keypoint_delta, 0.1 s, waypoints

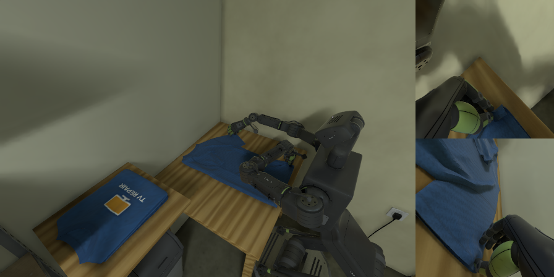R 177 929 1275, -25 86 44, -91 -5 -41, 25, tips 14 27 124, 21 67 125, 4 66 126, -13 67 122, -28 69 109. L 510 915 933, 2 100 3, -70 4 -72, 0, tips 16 -40 124, 23 -52 126, 3 -49 125, -12 -47 121, -28 -49 109. Base. Camera 1745, -1 60 80, 100 2 0

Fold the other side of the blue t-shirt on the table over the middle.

R496504498493498498512500506t501504500i500494500m500494500r500494500l500494500 L499500499501499502501499502t503471486i496520491m501507496r500500500l500500500 B500501500
